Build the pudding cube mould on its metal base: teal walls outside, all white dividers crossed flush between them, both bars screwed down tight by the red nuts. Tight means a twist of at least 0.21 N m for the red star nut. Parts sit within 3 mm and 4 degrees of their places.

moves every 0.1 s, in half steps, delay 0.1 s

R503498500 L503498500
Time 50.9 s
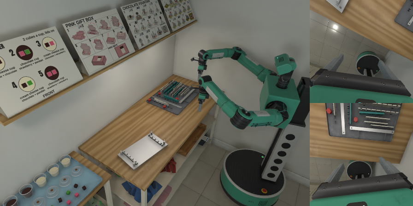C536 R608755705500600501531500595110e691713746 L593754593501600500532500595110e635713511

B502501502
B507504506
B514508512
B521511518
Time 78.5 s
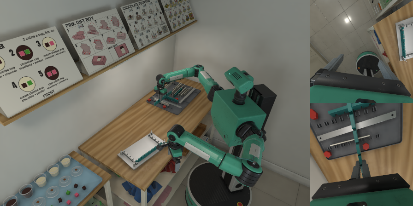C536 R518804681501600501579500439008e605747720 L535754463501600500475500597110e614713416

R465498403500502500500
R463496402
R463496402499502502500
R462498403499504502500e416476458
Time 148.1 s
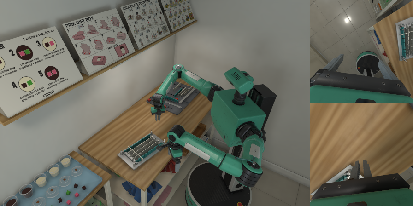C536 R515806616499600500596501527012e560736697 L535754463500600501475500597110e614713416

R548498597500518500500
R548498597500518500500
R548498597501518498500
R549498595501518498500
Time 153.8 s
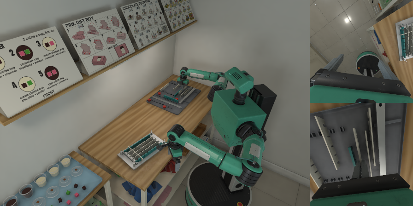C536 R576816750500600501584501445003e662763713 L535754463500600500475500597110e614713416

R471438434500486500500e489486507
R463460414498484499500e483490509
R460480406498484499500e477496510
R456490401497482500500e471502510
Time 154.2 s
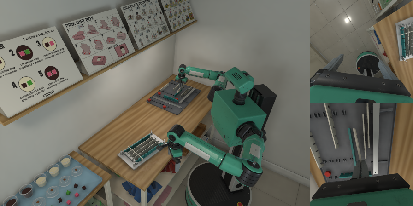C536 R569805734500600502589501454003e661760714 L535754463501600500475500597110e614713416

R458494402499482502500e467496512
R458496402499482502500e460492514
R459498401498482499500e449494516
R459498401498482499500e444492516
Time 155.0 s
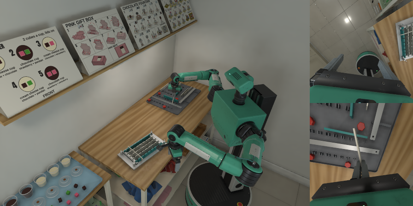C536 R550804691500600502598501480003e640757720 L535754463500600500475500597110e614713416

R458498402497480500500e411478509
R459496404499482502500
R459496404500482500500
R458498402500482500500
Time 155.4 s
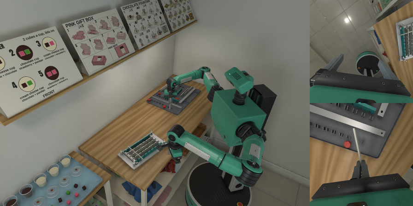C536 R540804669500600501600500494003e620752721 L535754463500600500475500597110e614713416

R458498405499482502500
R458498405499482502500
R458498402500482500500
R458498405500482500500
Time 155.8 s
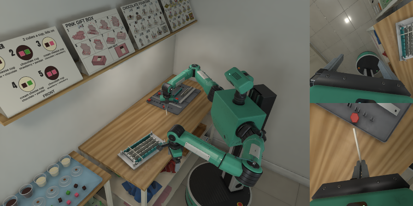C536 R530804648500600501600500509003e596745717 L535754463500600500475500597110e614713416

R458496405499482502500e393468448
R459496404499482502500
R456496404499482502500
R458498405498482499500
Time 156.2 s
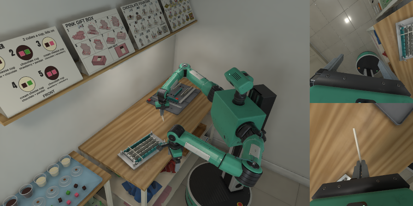C536 R521804626500600501597500522003e572738706 L535754463500600500475500597110e614713416

R456498404500482500500
R456498404499482502500
R458498405499482502500e424486416
R458498405499482502500e429488413
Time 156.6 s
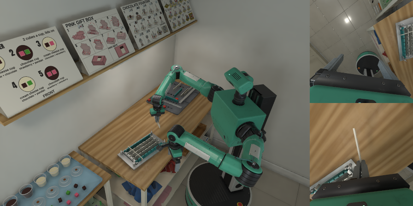C536 R511804605500600501593500536003e553735690 L535754463500600500475500597110e614713416

R458498405499482502500e436490410
R456498404499482502500
R455498405499482502500
R456498404499482502500
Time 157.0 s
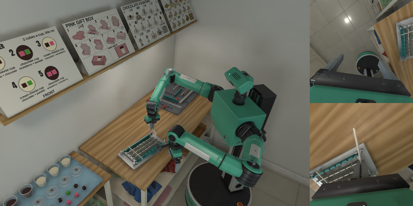C536 R501804583500600501587499548003e539732670 L535754463500600500475500597110e614713416

R458496405499482502500
R455498405499482502500
R455500405500482503500
R460502415500484503500e477504400
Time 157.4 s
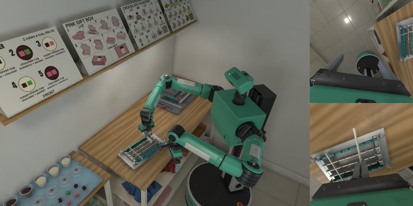C536 R492804561500600501580499560003e530734648 L535754463500600500475500597110e615713416

R477502449499490502500e489504440
hold
hold
hold
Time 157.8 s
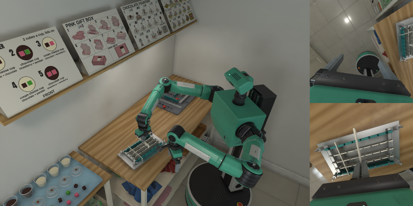C536 R488805552500600501576500565003e527734635 L535754462500600501475500597110e615713416

hold
hold
R500500503
hold
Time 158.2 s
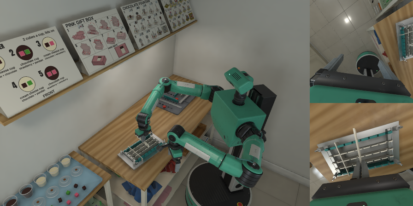C536 R488805552500600500576500565003e527734636 L535754462500600501475500597110e615713416

hold
hold
R487508472500494500500
R474518443500488500500
R476524443502488501500
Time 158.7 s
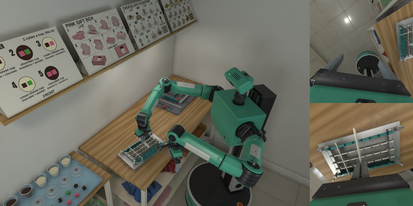C536 R486806550500600500575500566003e526735633 L535754463500600500475500597110e615713416

R483524461500492503500
R491518480
R498510493
hold
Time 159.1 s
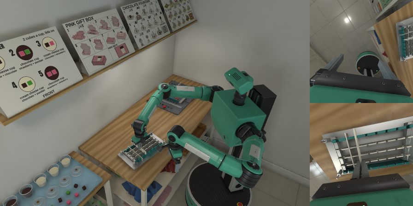C536 R482811540500600501571500571003e525739621 L535754462500600501475500597110e615713416

hold
hold
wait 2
R502498504
hold
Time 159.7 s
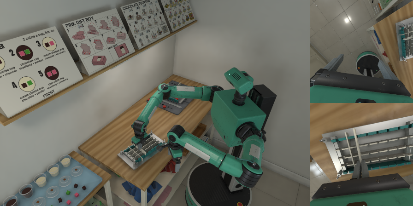C536 R482812540499600501571500571003e525740621 L535754463500600501475500597110e615713416

hold
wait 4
R503504502498498499500
R504512501
R502516501
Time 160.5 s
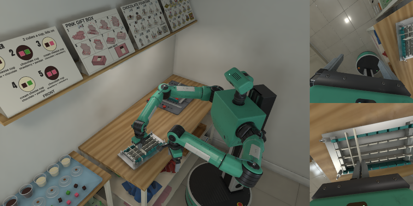C536 R482813540500600500570500571003e525740621 L535754463500600501475500597110e615713416

R502518501
R502518501
R502516501499500502500
R502514501
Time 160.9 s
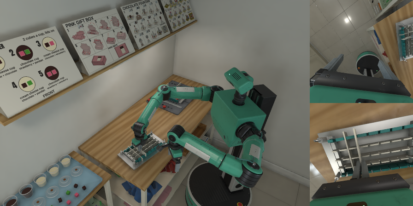C536 R482817540500600500570500571003e525743621 L535754463500600501475500597110e615713416

R503514502
R503514502
R502514501
R502510501
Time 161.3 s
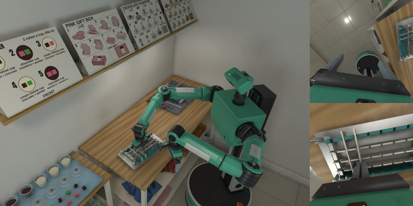C536 R482820540500600500570500571003e525744621 L535754463500600501475500597110e615713416

R500504503
hold
R502500501
hold
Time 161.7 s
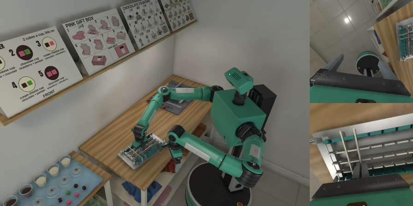C536 R482822540499600500570500571003e525745621 L535754463500600501475500597110e615713416

hold
R503500502500500500512
hold
hold
hold
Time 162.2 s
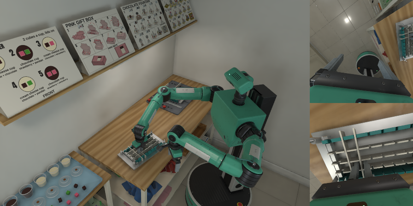C536 R482822540499600500570500571015e525745620 L535754463500600501475500597110e615713416

R502492501
R502470501
R502444507
R508432532500506500500
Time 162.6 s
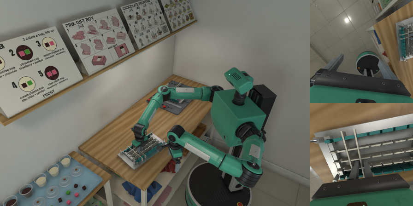C536 R482818540499600500570500571015e525744621 L535754463500600501475500597110e615713416

R515436561498512499500
R520456585498514499500e509470582
R523476603501516498500e515478591
R525492607501518498500e521488596
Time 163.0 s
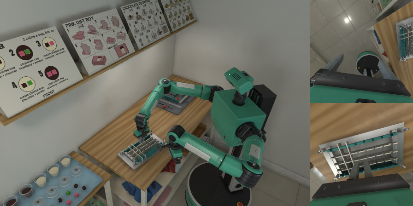C536 R485807554499600500576501565015e526736634 L535754463500600501475500597110e615713416

R525498607500520500500
R525498604501518498500
R526498605501518498500
R526500605500518500500
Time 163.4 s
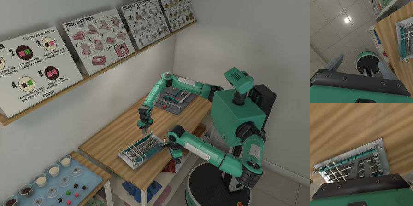C536 R490806577499600500584501554015e532734656 L535754463500600501475500597110e615713416

R526500605500518500500
R525498607501518498500
R525498604501518498500e550502573
R525500604501518498500e555500572
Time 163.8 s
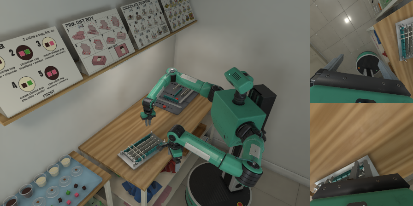C536 R495806601499600500591501541015e542735677 L535754463500600501475500597110e615713416

R526498602500518500500
R525498604500518500500
R525498604501518498500
R524498601501518498500
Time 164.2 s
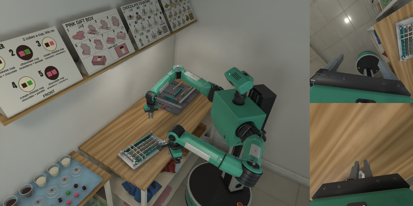C536 R500806624499600500596501528015e557736694 L535754463500600501475500597110e614713416

R524498601500518500500
R525498604500518500500
R526498602500518500500
R524498601501518498500
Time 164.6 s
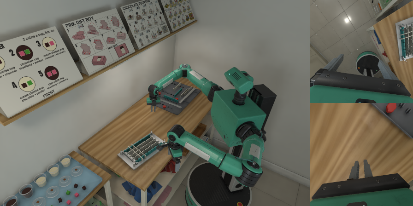C536 R504806647499600500599501515015e573740707 L535754463500600501475500597110e614713416

R525498604501518498500
R524498601502518501500
R524498601502518501500
R524498601500516500500
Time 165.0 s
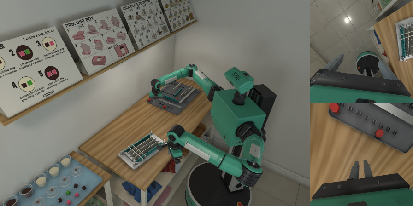C536 R509806670499600500600501501015e589744715 L535754463500600500475500597110e614713416

R525498604500518500500
R525498604503518500500
R524498601503518500500e545516508
R523498603500518500500e543518506
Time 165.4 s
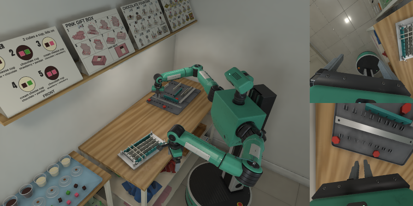C536 R514806693500600501599500487015e603746719 L535754463500600500475500597110e614713416

R523498603500518500500e536512506
R525498604503518500500e530508504
R526498602503518500500e526510503
R523496603502518501500
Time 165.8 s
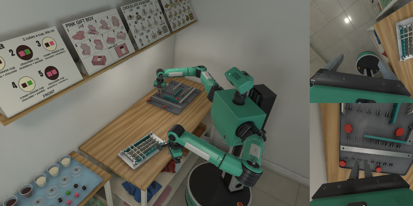C536 R519807716500600500596500473015e612750721 L535754463500600500475500597110e614713416

R523496603502518501500
R526498602502518501500
R524498601503518500500
R523502603503518500500e494502498
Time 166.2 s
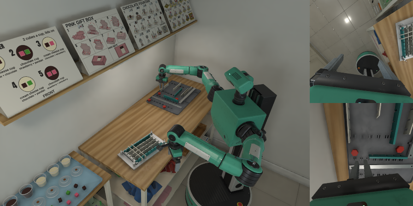C536 R524807740500600500592500460015e616750721 L535754463500600500475500597110e614713416

R523508600502518501500e486504499
R520516590502516501500
R519522576503514500500
R514524557503510500500
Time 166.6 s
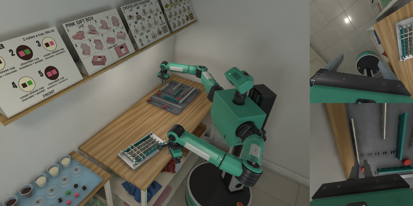C536 R528810760500600500586500449015e613750721 L535754463500600500475500597110e614713416

R510524539502506501500
R507518521502504501500
R505510509
R502504501
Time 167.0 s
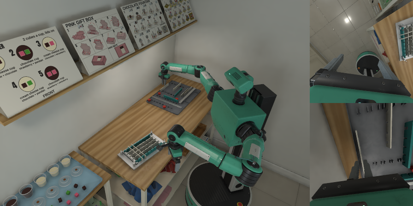C536 R530815768500600501583500445015e610749720 L535754463500600500475500597110e614713416

hold
hold
hold
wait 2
R504496495
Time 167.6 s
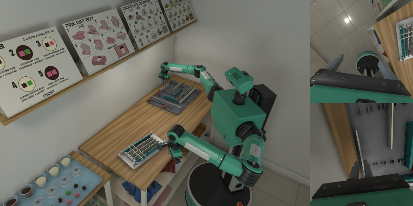C536 R530816768500600501583501445015e610749720 L535754463500600500475500597110e614713416

R502496494
hold
hold
hold
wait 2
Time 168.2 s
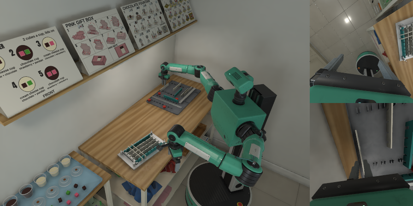C536 R530816768500600501583501445015e610749720 L535754463500600500475500597110e614713416

hold
R504518498
R504538498
R503538500
R501530498500502500500
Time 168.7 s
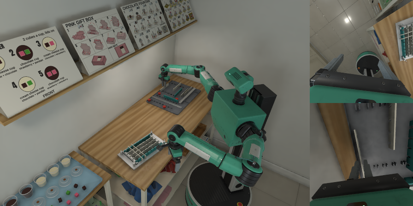C536 R530821768500600501583500445015e609749720 L535754463500600500475500597110e614713416

R503514500
R503502500500500500500
hold
R501496498500500500485
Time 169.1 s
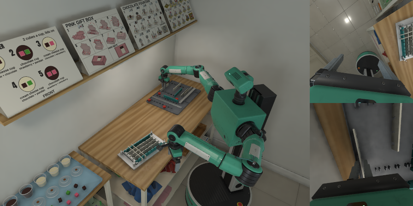C536 R530825768501600501583500444015e608748720 L535754463500600500475500597110e614713416

hold
hold
hold
R502492497
